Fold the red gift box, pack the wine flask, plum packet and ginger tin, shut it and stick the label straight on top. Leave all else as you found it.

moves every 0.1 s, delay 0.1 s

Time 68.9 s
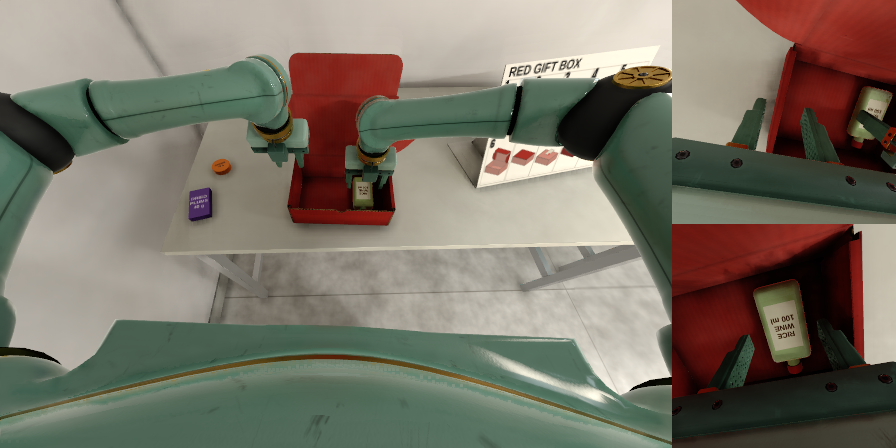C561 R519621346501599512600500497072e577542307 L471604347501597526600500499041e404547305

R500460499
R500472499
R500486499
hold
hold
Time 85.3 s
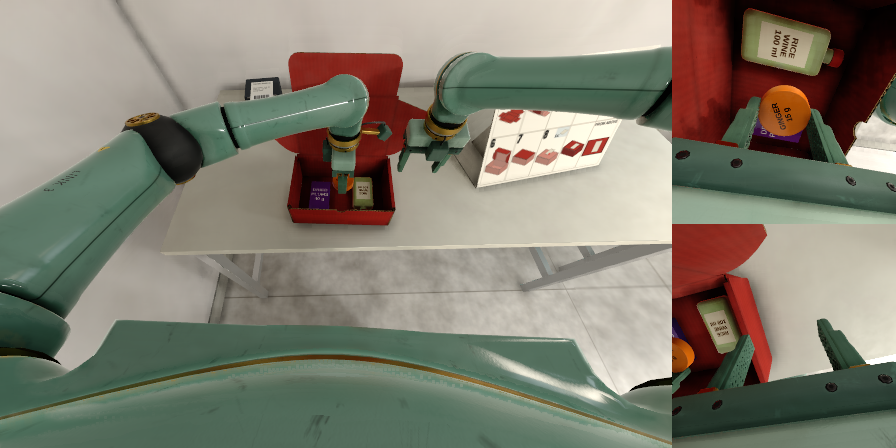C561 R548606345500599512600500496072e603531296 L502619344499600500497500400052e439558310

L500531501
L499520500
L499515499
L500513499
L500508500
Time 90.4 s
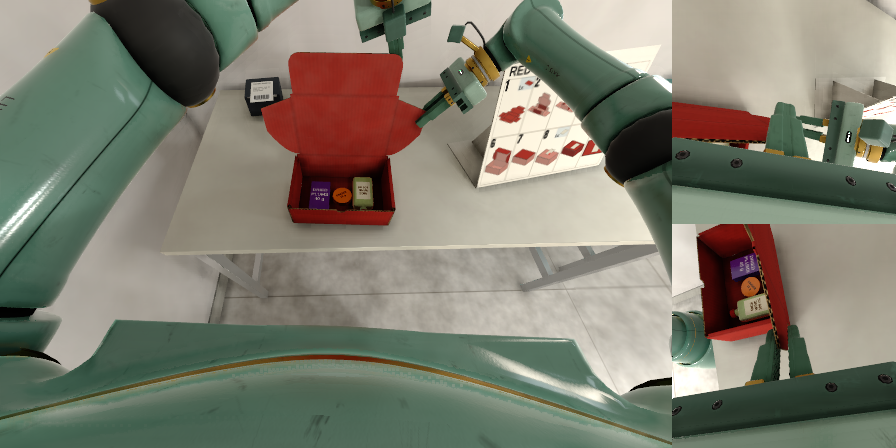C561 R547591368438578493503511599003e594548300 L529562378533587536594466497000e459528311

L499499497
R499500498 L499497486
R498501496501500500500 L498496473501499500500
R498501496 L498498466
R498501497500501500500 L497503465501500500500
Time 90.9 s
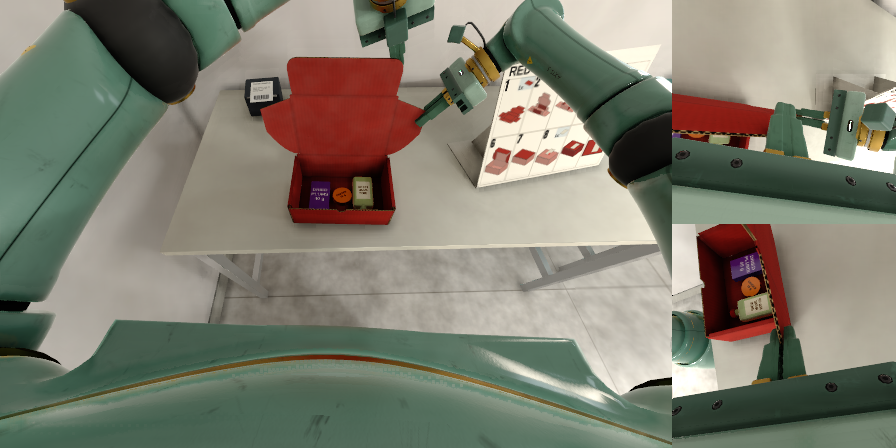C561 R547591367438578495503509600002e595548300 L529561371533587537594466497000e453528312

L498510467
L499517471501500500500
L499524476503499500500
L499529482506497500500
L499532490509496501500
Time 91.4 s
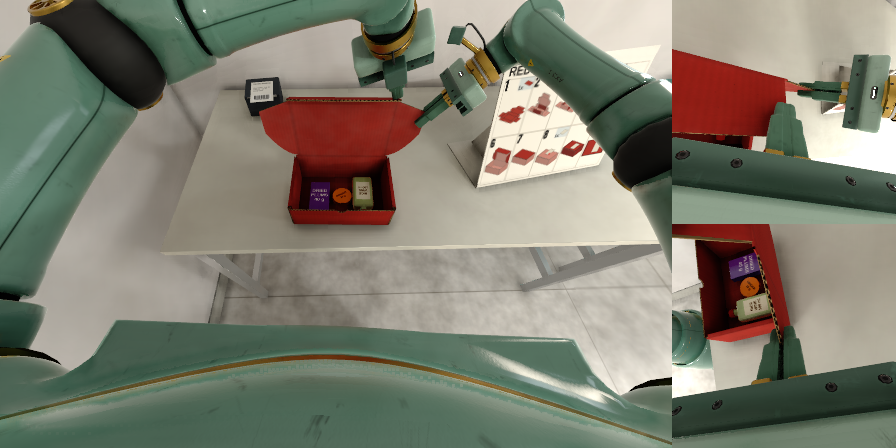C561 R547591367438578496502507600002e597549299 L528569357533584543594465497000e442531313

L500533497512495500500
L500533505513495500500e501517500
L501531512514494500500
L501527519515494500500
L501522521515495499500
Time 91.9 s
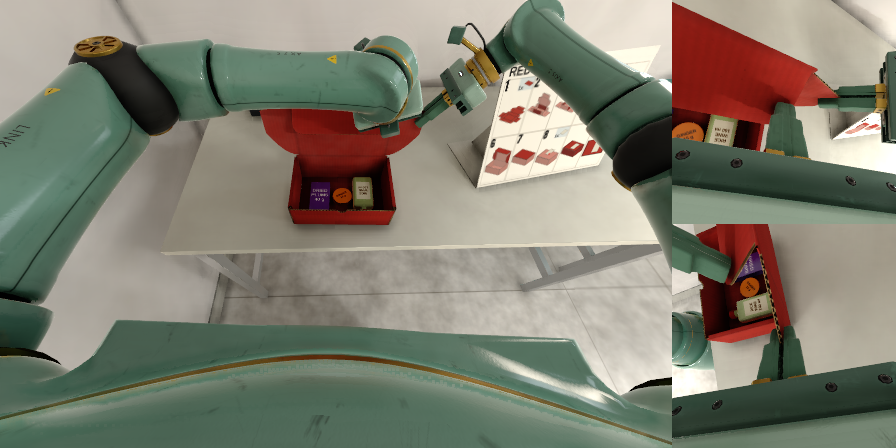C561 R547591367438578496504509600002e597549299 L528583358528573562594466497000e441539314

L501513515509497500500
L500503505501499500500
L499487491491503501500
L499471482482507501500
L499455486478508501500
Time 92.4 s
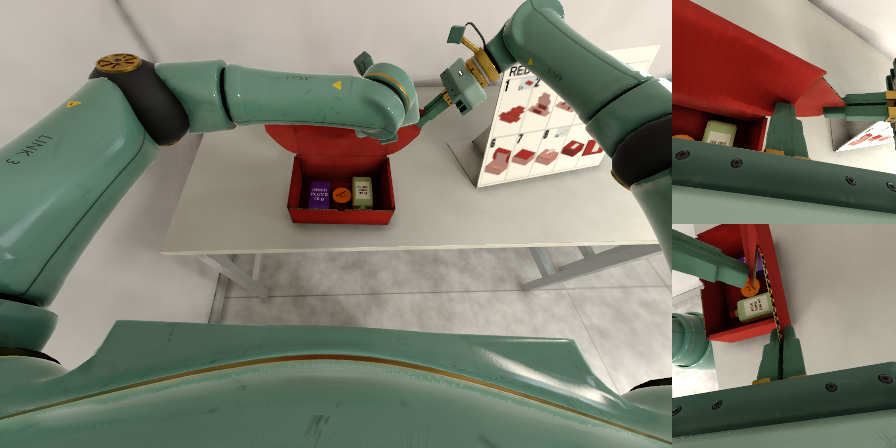C561 R547591367438578495504510599002e596548299 L528585360527570566594466497000e442543313

L497449493479509501500
L485456497486515501500
L469469499494522501500
L454484501501527501500
L447494502505530501500
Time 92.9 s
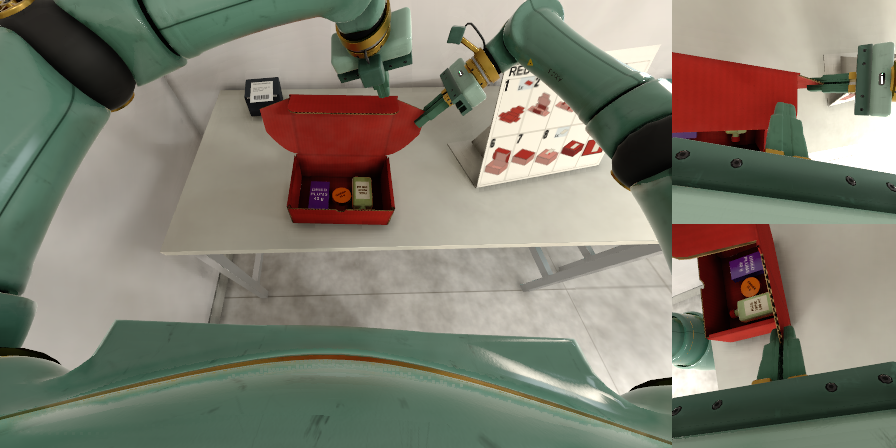C561 R547591367438578495504509599002e596548299 L519565357539584538592466480000e433531313

L445498501507531500500
L444499501508531500500
L443499501508531500500
L443500501508531500500
L443501500508531500500
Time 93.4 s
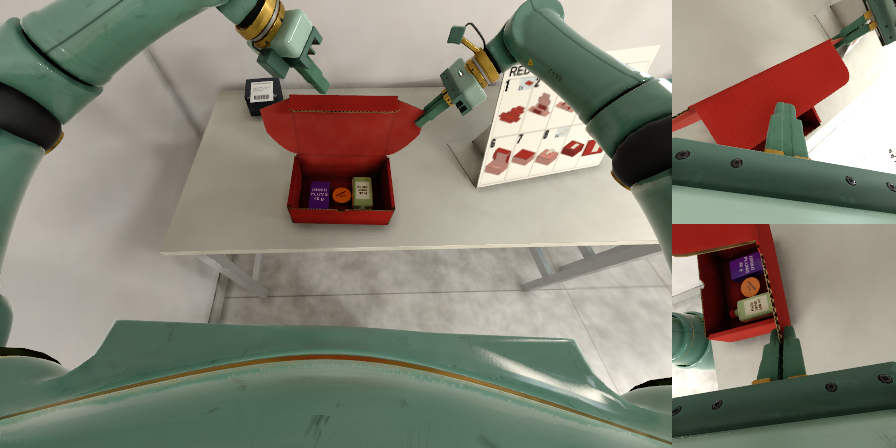C561 R547591367438578495504509599002e596548299 L490565357556580522566473430000e405541306

L444504500507530500500
L446514500507528500500
L450524500506525500500
L454534499506522500500
L458539499505520500500
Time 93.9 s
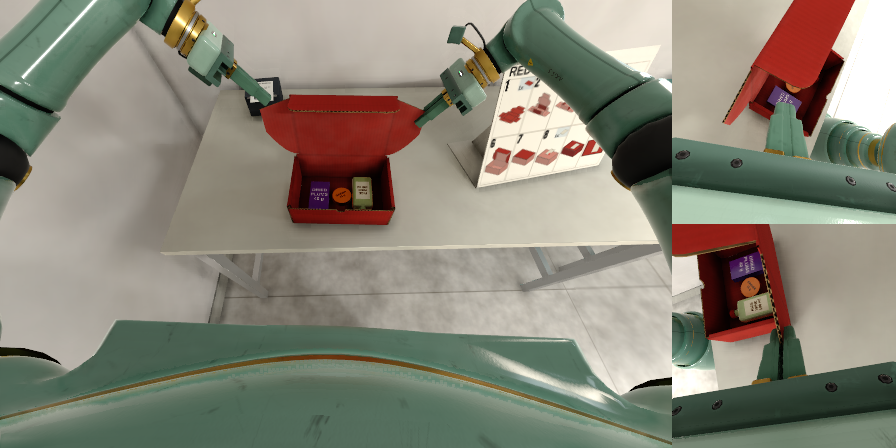C561 R547591367438578495504509599002e596548299 L463572356562578502524483404000e392548297

L460542499505519501500
L463539499505517501500
L477525499503511500500
L491509499
hold
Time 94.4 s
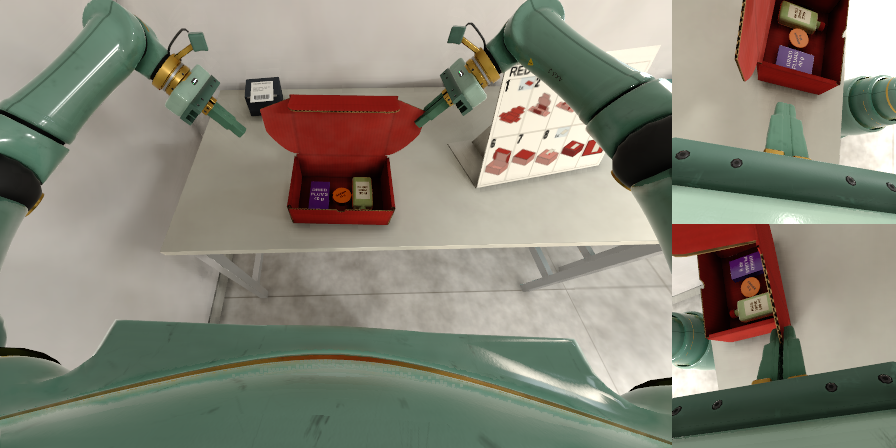C561 R547591367438578495504509599002e597548299 L446590356562578490496490401000e390556293

hold
L504501513500499501540
L507502525501499500540
L508503531501499500540
L509502529502499500513
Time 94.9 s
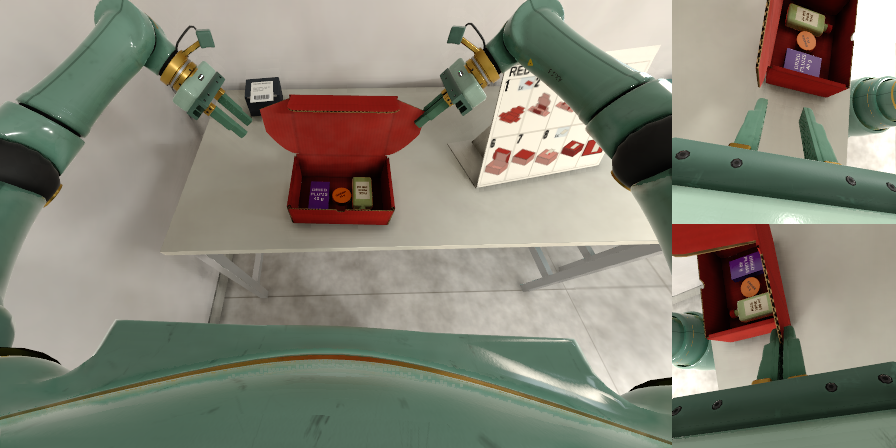C561 R547591367438578495504509600002e596548299 L447590361561578491497491400037e394556297

L515501518
L521500506501500501500
L524500500
L524499499
L515499499
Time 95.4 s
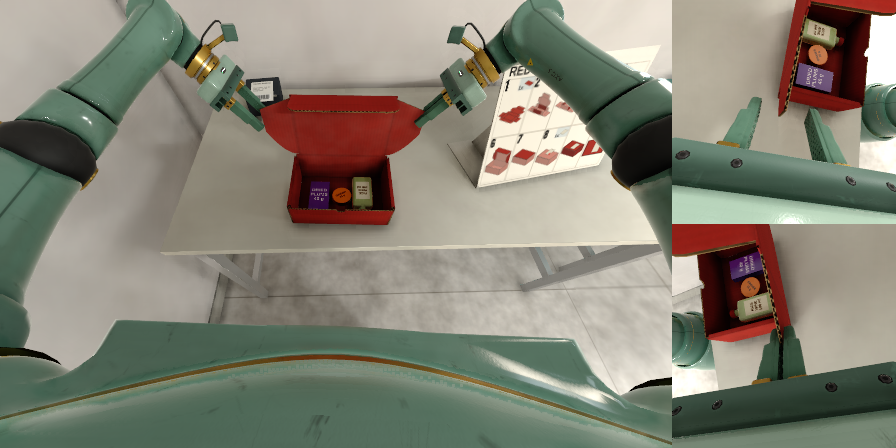C561 R547591367438578495504509599002e596548299 L457591369561579492497492400050e404555303

L505499500
hold
hold
L500499499500500500460
L500500499500500500460
L500500500500500500462
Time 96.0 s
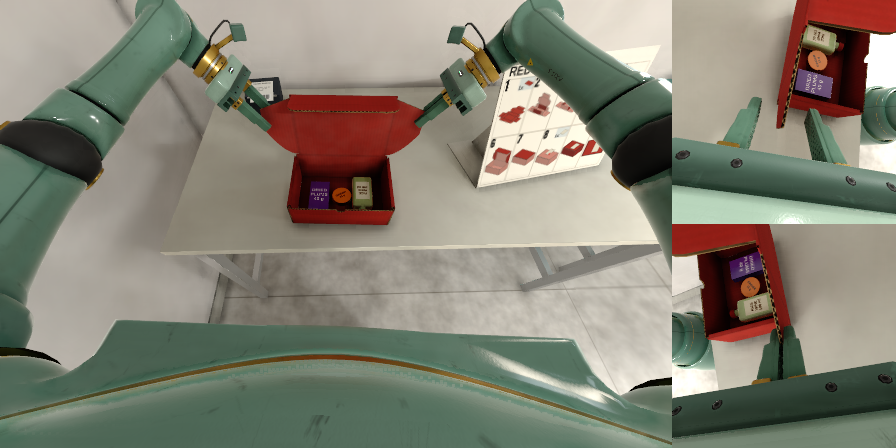C561 R547591367438578495504509599002e596548299 L459591369561579492498492400039e406555304

hold
R500501498500501500500 L500499498500498500500
R498501493501511499500 L501499492501489501500
R496500485502521498500 L502499486503479501500
R494500480503526498500 L503499481503474501500
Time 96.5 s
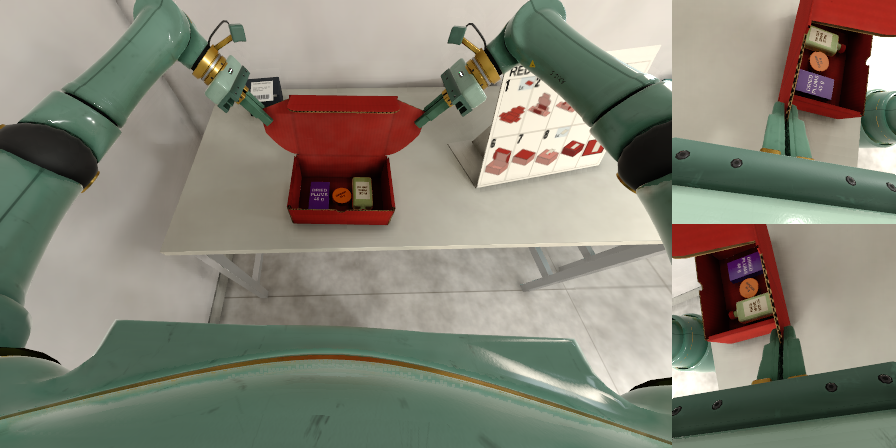C561 R547591366438579499510508599002e600549297 L459591367561579497505492400002e402556301

R493500480503527498500 L504500481503473501500e465503473
R492500481502526499500 L506500482502473500500
R491501481503526499500 L507501482503474500500
R490502481503526500500 L508502482503474500500
R490502483503526500500 L509502483503474499500
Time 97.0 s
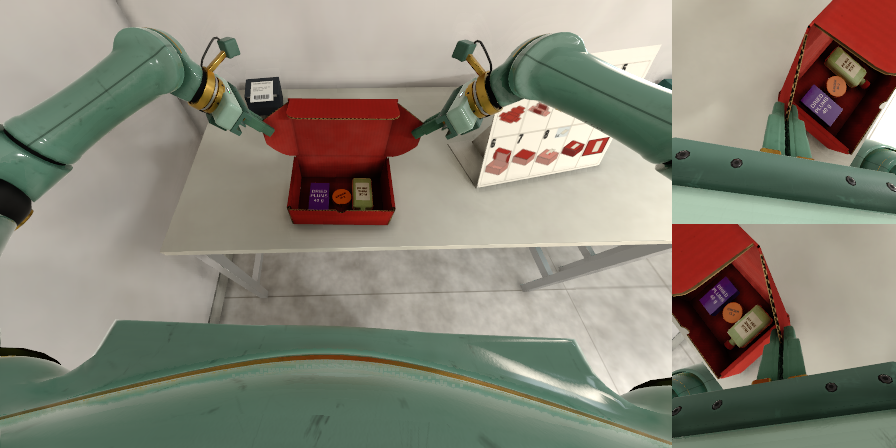C561 R544591357449579535556500583002e618548282 L461591359552579532552500415002e385558288

R489503484503525501500 L510503484503474499500
R488503486503525501500 L511504486503475499500
R487504488503526502500 L512504487503475498500
R487504490503526502500 L512505489503475498500
R487505491504526503500 L513505490504475497500
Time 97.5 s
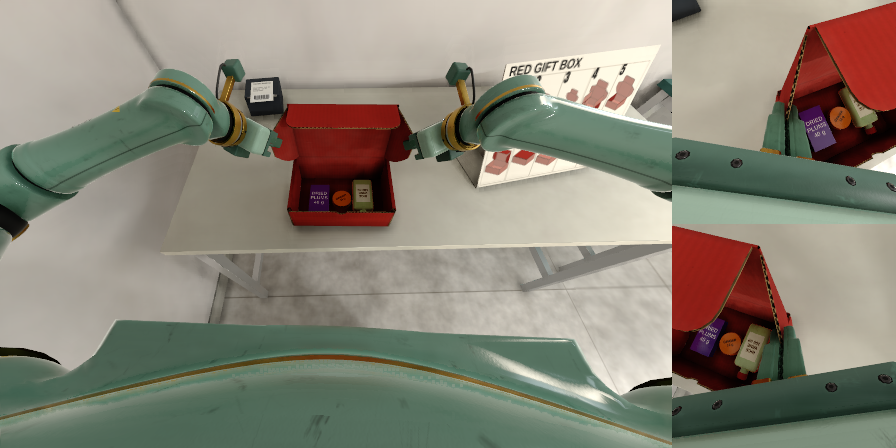C561 R539592350472574561589496546002e618550282 L466591351531574559587504450002e385561287

R487505491505526503500e473513522 L513506491504475497500
R487506492506525504500 L513507492505475496500
R487508493508524504500 L513508492507476495500
R489511491513520504500 L511512491512480495500
R491515489518516504500 L508516489517485495500
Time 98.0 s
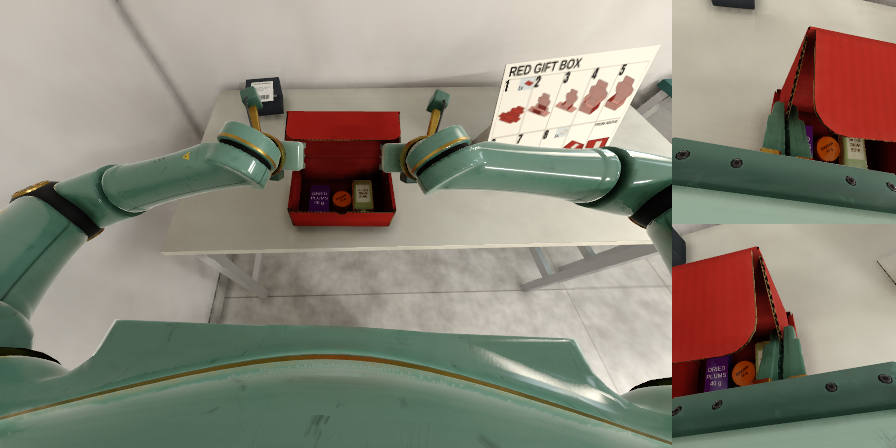C561 R532594345501564576600500499002e603559292 L472594346503565576600500496002e401573293

R495519488522509503500e483534494 L505520487522491496500
R498522488524504501500e490529490 L502523487524496498500
R499524489525502499500e492529486 L500526488525499499500
R500523490524501499500e491531482 L499525490524500499500
R500514493515500499500 L499517493515500499500
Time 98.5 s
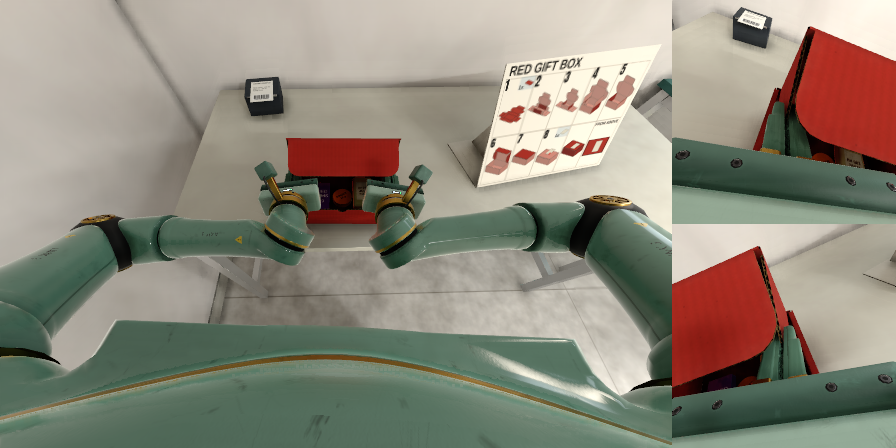C561 R529604339511528596599509486002e595576288 L475603340493528596599492509002e406586286

R500505496
L500503499499500500500
hold
L499503499499500500540
L499503499499500500540
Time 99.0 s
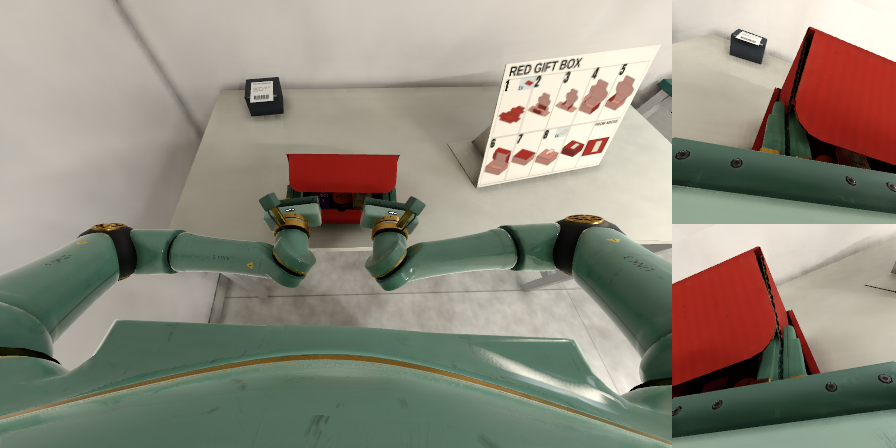C561 R529607337511514598599510488002e593581285 L475606338494514599599490508002e406588284

L500501500500500500540
L500500500500500500540
L500499500500500500540
L499499500500500500528
hold
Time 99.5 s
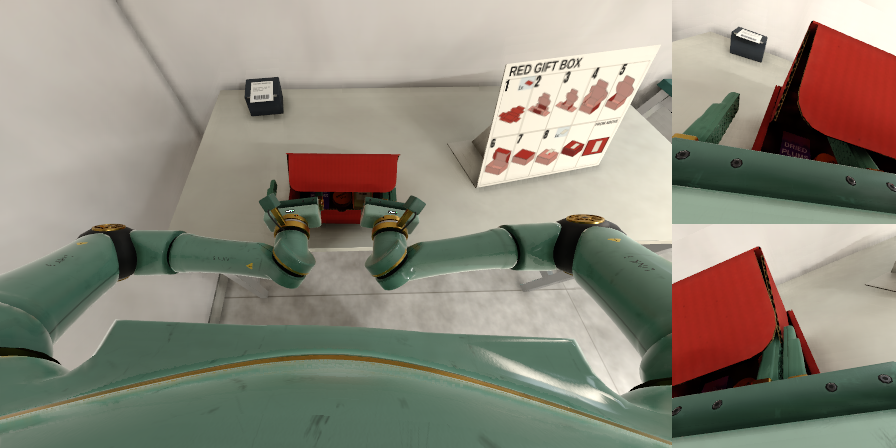C561 R529607337511515598599510488002e593581285 L474607338494515599599490508097e406588284

L500500500
L500500496
L500500478
L495500463e495512483
L477500471e478499485
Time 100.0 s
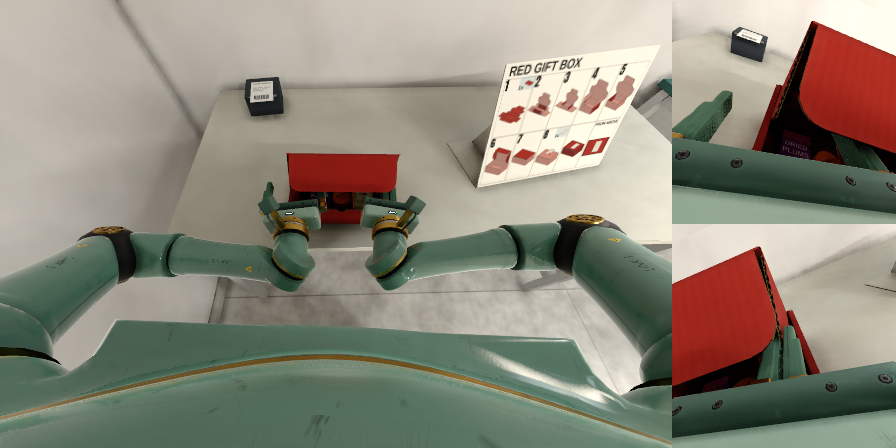C561 R529607337511515598599510488002e594581285 L474607334494515599599490508110e406590282

L458500490e461481488
L447499501e453470488
L450499503499501502500e455465489
L471497505493509508500e463458499
L494493507486518515500e472451508
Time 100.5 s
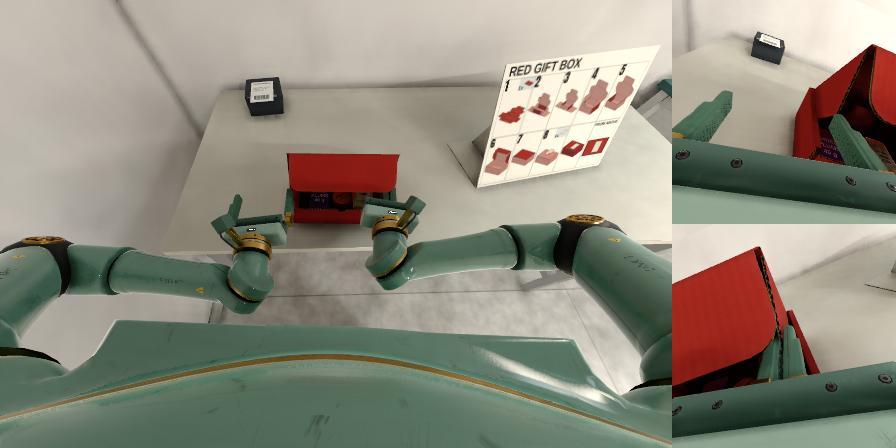C561 R530607337511515598599510488002e594581285 L455607327495515599599491507110e388580275

L505492507482522519500e477447510
L507492506482523520500e480447507
L506492505482524520500
L506492504481524519500
L505492504481523519500
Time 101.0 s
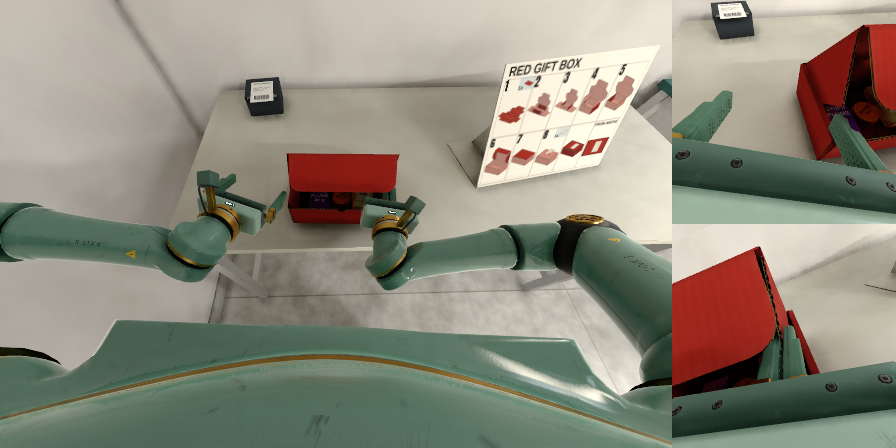C561 R529607337511515598599510488002e593581285 L455604331521545587593519468110e376554278

L505491504481523519500
L504491503481524520500
L503490503481524520500e514452517
L502490503482523519500
R500500500 L501490504482523519500
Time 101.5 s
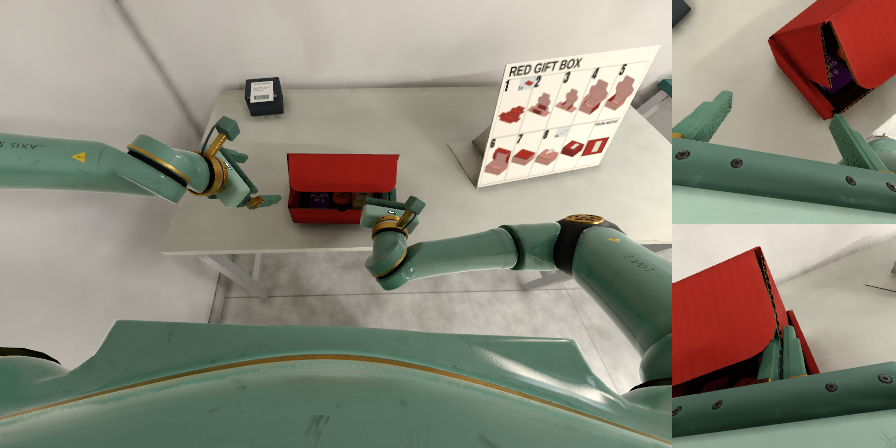C561 R529607337511515598599510488002e594581285 L457600333529579553560528425110e376531282

L501490503481523520500
L501489503481523521500
L502488503481524521500
L507489502482523519500
L525492501487516514500
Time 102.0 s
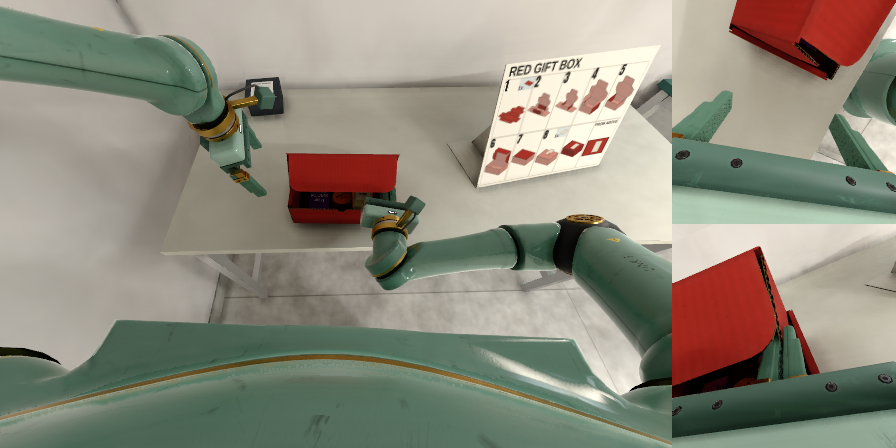C561 R529607337511515598599510488002e593581285 L457594334512598514515512402110e392512294

L543496499493509508500
L553499498497504504500
L554501498
L552502497
L549503497
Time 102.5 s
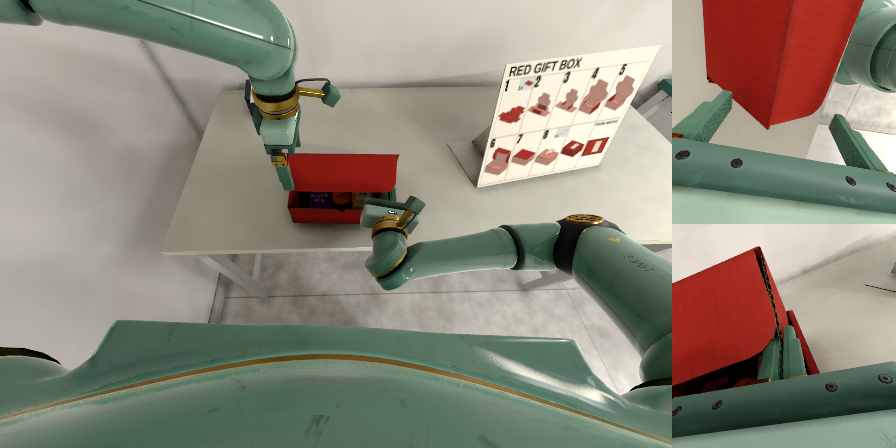C561 R529607337511515598599510488002e593581285 L478592335499600500497500400110e418509306

L540507497e536502506
L529510497e526504504
L515507497
R500500500500501500500 L505503498
hold
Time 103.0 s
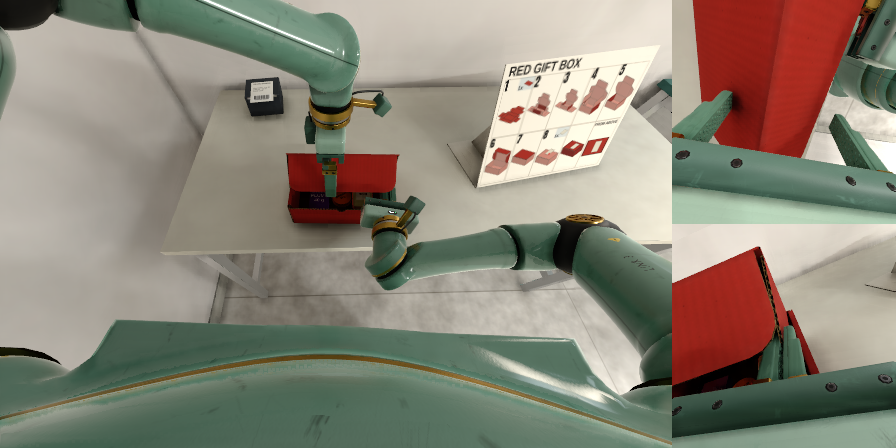C561 R529608337511515598599510488002e593581285 L496595333499600500498500400110e435511310

hold
R500500500500500499528 L500500500
hold
hold
hold
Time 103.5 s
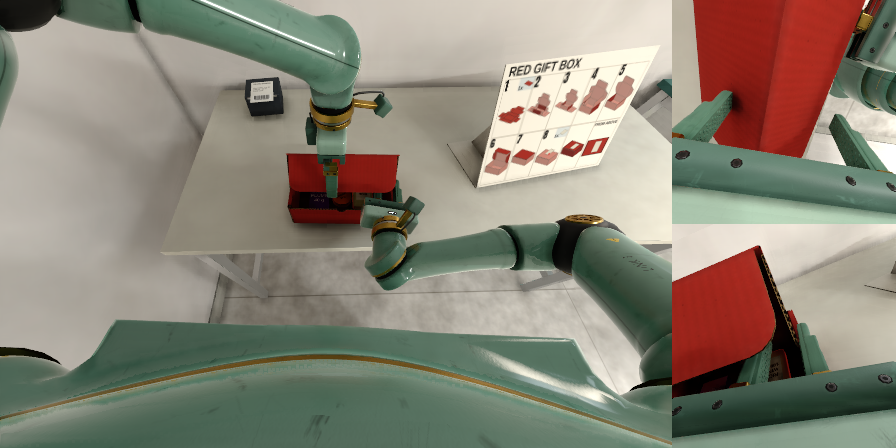C561 R529608337511514598599509488030e593581285 L497596333499600500498500400110e435511310

R500499496
R499500478e503517484
R502500462
R517499470
R532498488
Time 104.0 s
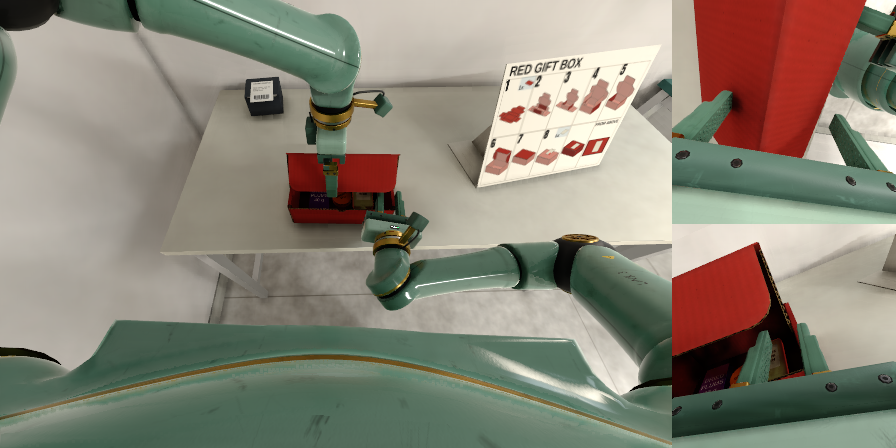C561 R530608327511515598599509488030e595587279 L497595333500600500498500400110e435511310

R541500498e535478490
R540500500498500500500e535473492 L500502500501500500500
R531498507487499500500e531466498 L500508502505500500500
R520497513475497500500e527458504 L500515505509499500500
R514495516470496500500e524452507 L500520507512499500500
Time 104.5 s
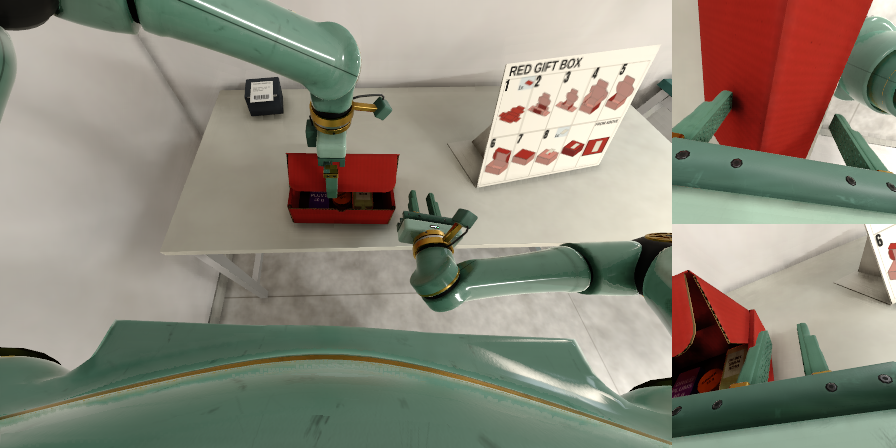C561 R548607328510527596599508488030e611575275 L497597334500600506498506400110e435511310

R514495515468496500500 L500521508513499500500
R514494514468496500500 L499520508513500499500
R514493512467495500500 L499519507513500500500
R514493512467495500500 L500514504508500500500
R515493512468496500500
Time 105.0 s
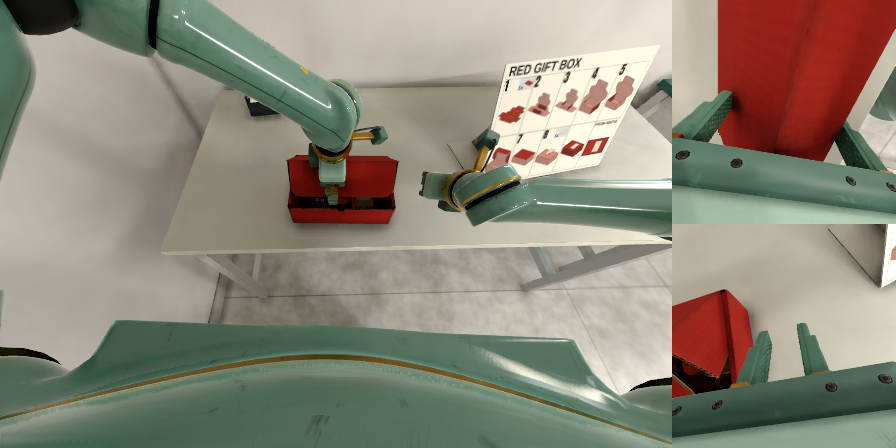C561 R556604336504575566600501493030e621552277 L497607338500596530499530404110e438512310

R514492512468496500500
R513491510469496500500
R507493506480497501500e490485513
hold
hold
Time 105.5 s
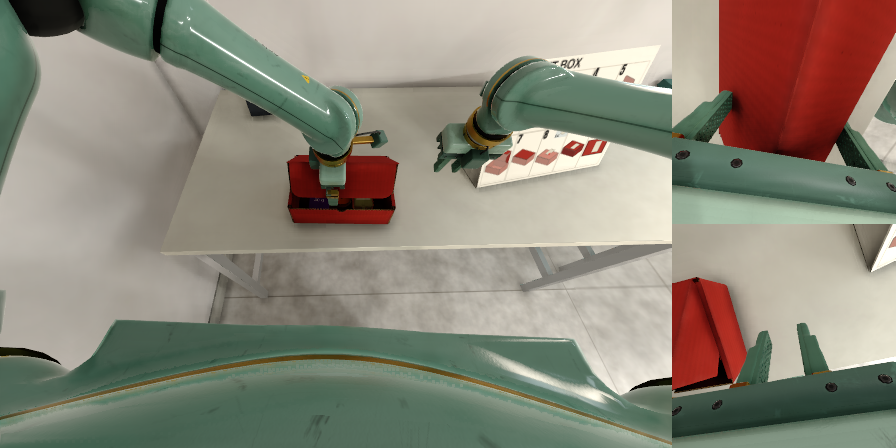C561 R562601341500596526600500499030e619539282 L497608339500595531499531405110e439513310

hold
hold
hold
L500506500493500500500
L500511502487500500500
L500516500482500500500
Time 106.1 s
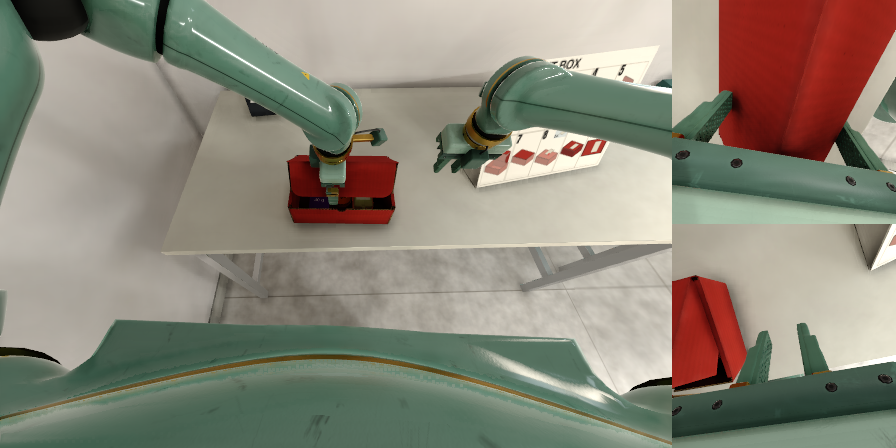C561 R562601341500596526600500499030e619539283 L497608340500596527499527404110e439513311

L499517496480500500500
L499516491479500500500
L499515489480500500500
L499511492486500500500
hold
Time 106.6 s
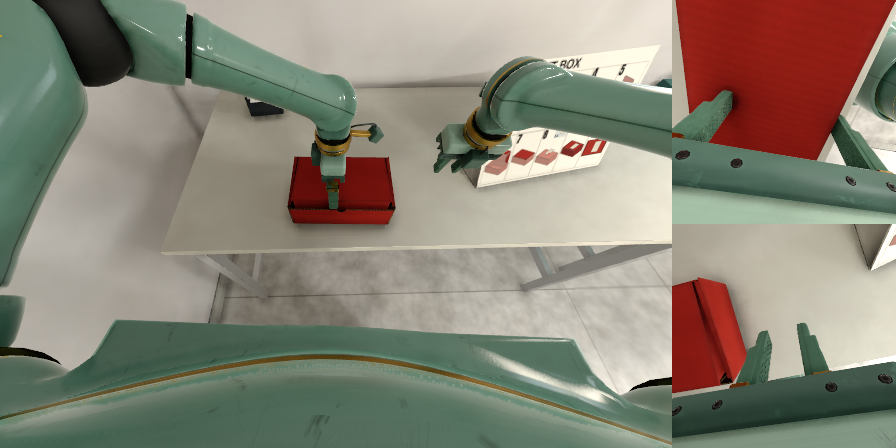C561 R562601341500596526600500499030e619539282 L497614337500600499499499400110e438524313

hold
hold
L499495497501500500500
L498489498504500500500
R500499499 L493488513507499500500
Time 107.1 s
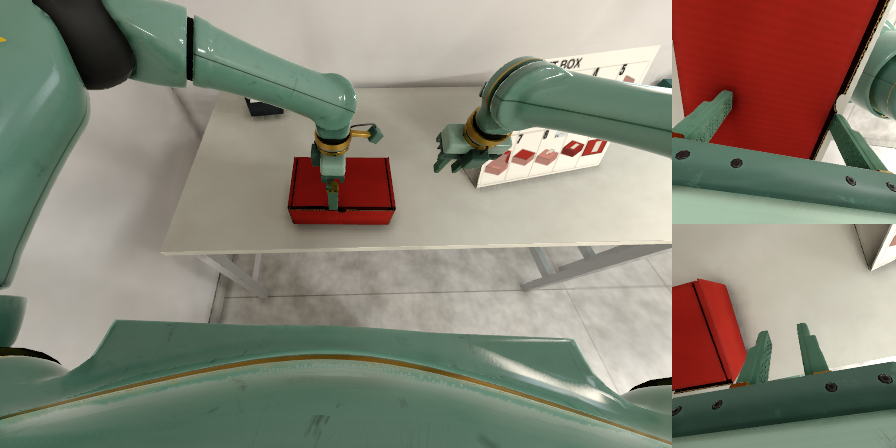C561 R562601341500597526600500499030e619539282 L497613336500600499498499400110e438525313

L488494526508500500500e495494499
L490506521505500500500
L496514508
L499512501
L498503499
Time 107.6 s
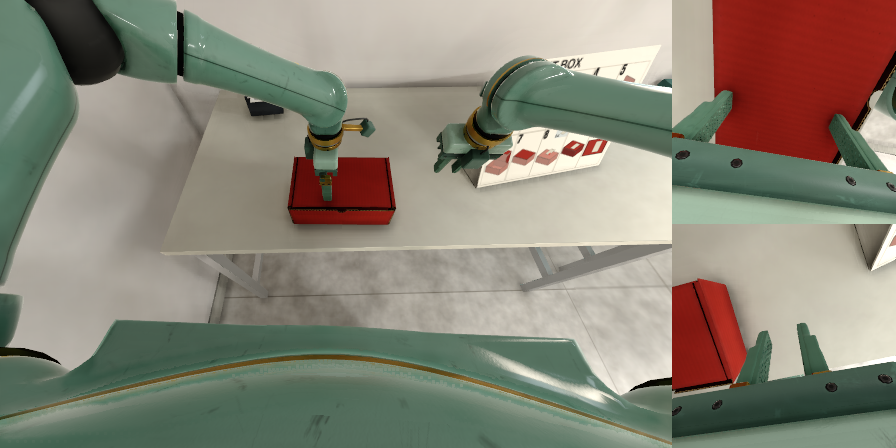C561 R562601341500596526600500499030e619539282 L493614344500600507499507400110e436523312

L490491500498500500500
L480484502496500500500
L470487502496500500500
L463496501
L460502501498500500500
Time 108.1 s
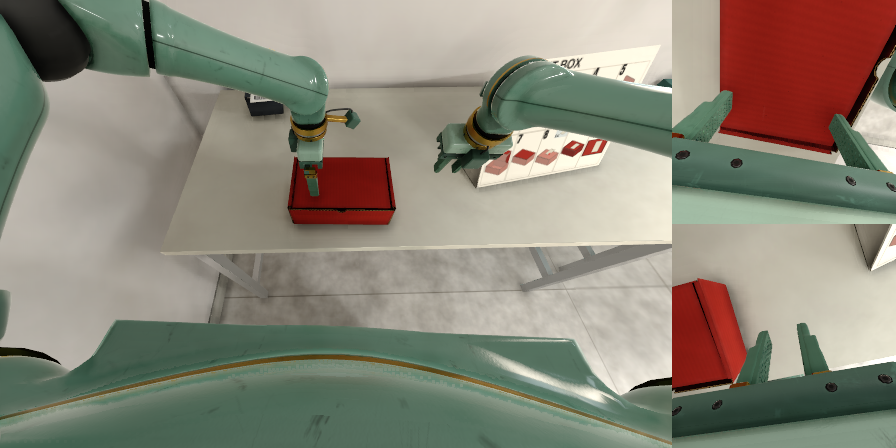C561 R562601341500596526600500499030e619539282 L484610345500600502499502400110e429522312

L462504501
L476509501
L491514500e499506501
L499516499499500501500
L501513500
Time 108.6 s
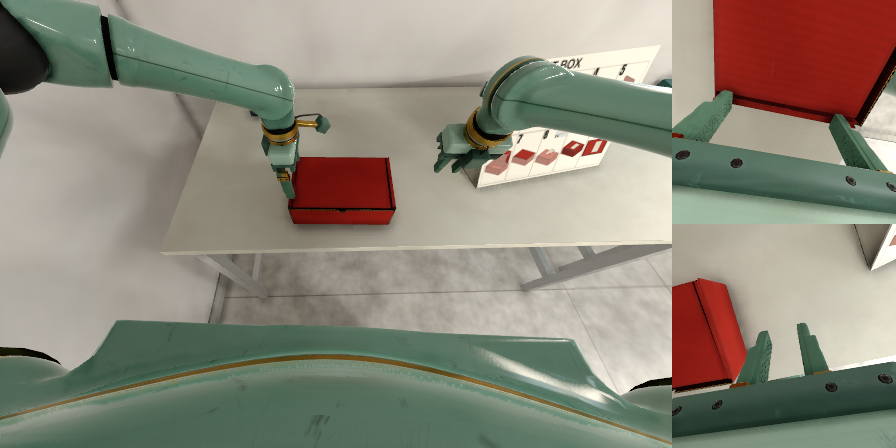C561 R562601341500596526600500499030e619539282 L471615345500600500499500400110e418524310

L500513500
L500511500
L500500500
L499487499
L500475499
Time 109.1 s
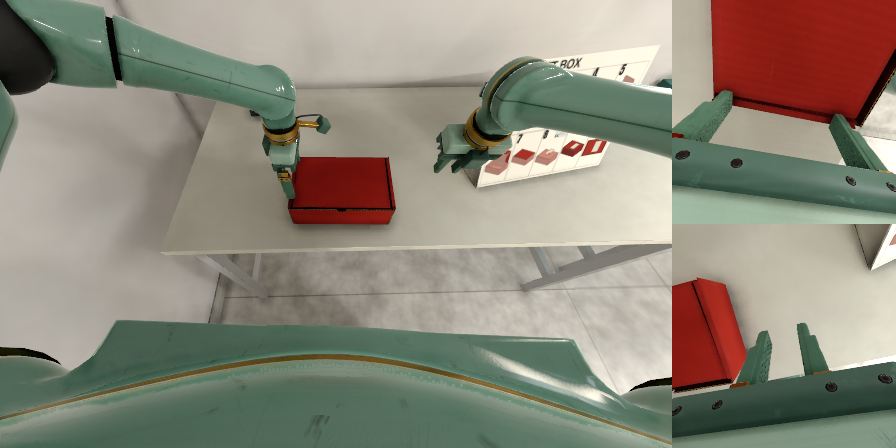C561 R562601341500597526600500499030e619539282 L471614345499600499499499400110e419524310

L500470499
L501480499
hold
hold
hold
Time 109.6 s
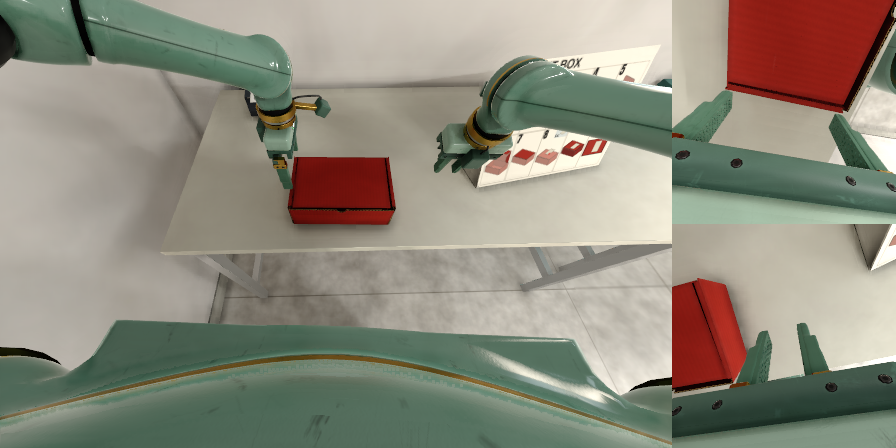C561 R562601341500596526600500499030e619539282 L471605345500600500499500400110e417519308

B500500499
B502497489
B504491472
B507486455
B509483445
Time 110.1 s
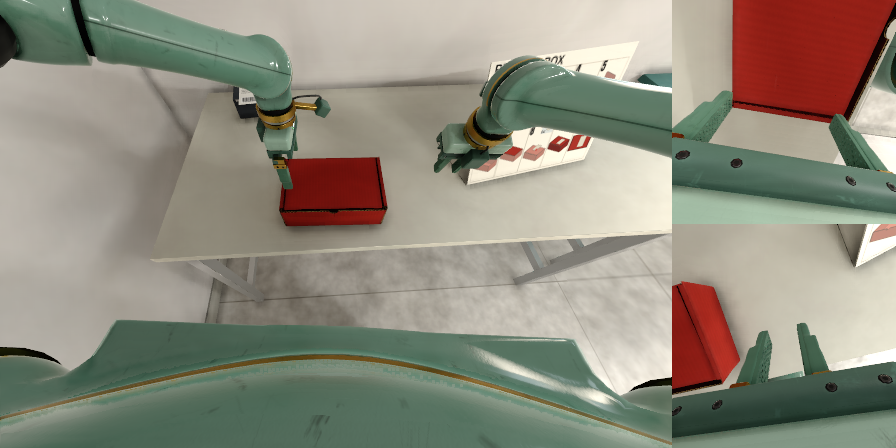C561 R562601341501596526600500499030e618539284 L471605345500600500499500400110e415519307

B509483445
B507486454
B504491469
hold
hold
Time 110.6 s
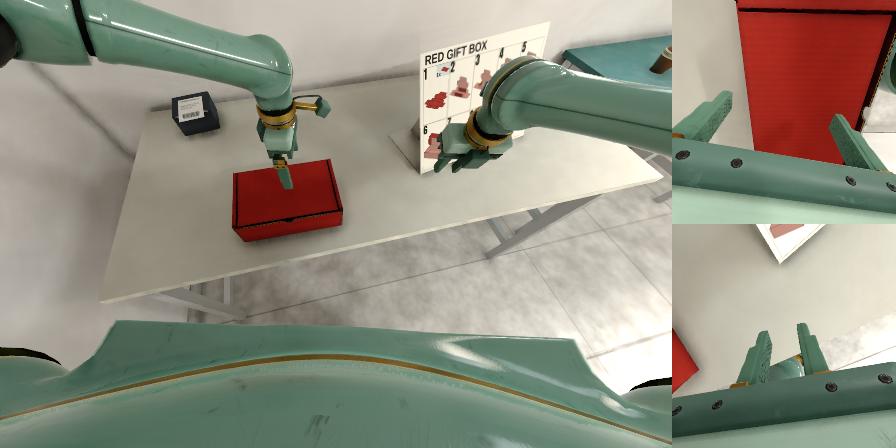C561 R562601341500596526600500499030e618539282 L471605345499600500499500400110e416519308

hold
hold
hold
hold
hold
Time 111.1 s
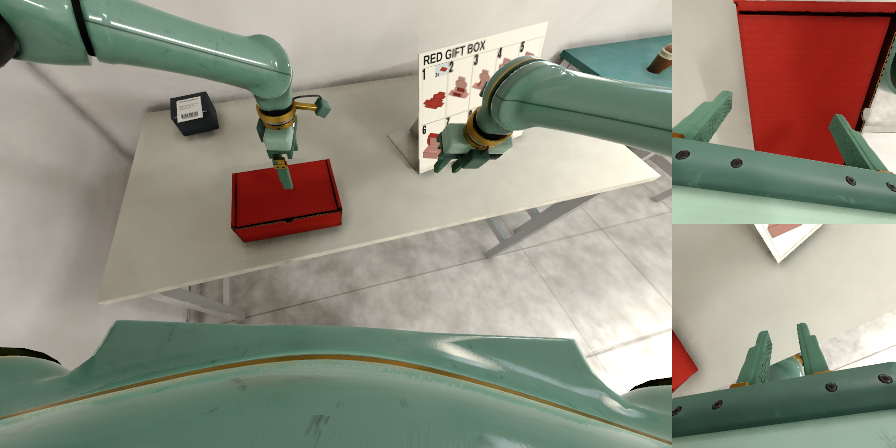C561 R562601341500596526600500499030e618539282 L471605345499600500499500400110e417519309

hold
hold
L480500513509498502460
L459500527519496503460e470498489
L448499532523494503460e460504485
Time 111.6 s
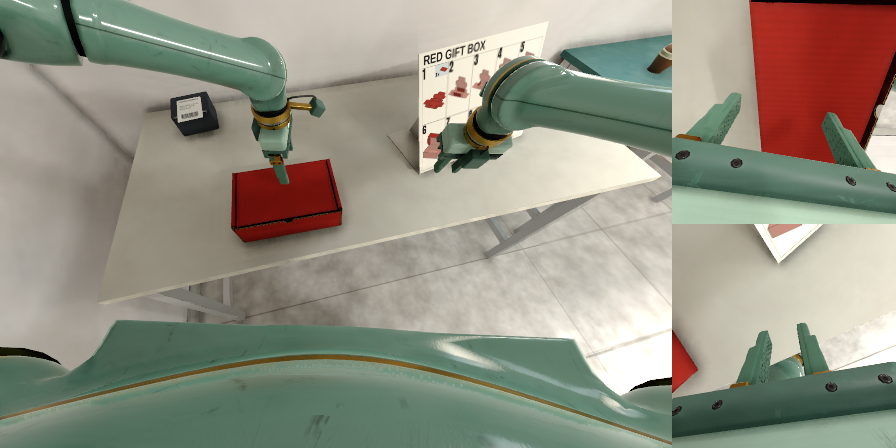C561 R562601341500596526600500499030e618539282 L465605349497600509501509400077e415518308

L448499532523494503460e461512485
L450499533523494504500e463516484
L450498533524494505500
L449497532524494505500
L448497531524495504500e471521482
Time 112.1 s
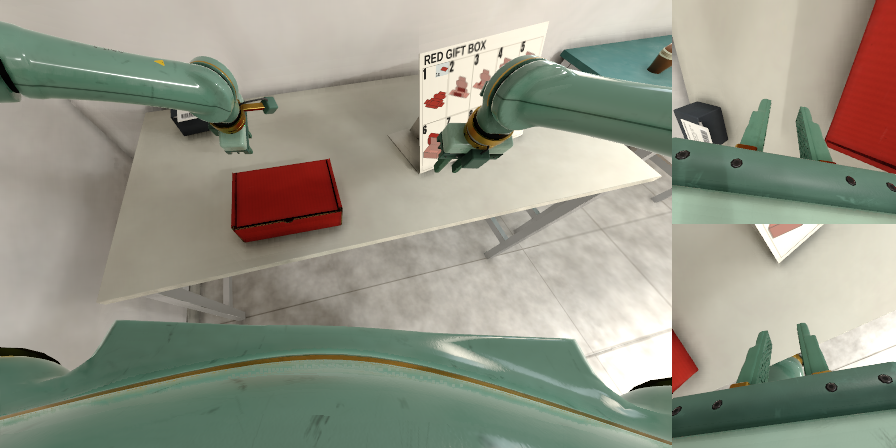C561 R562601341500596526600500499030e619539282 L439605366488587548509549413030e396523300

L448497531524495504500e473527482
L448497532524494504500
L448498531524494504500
L449501530523495504500
L450508528523495504500
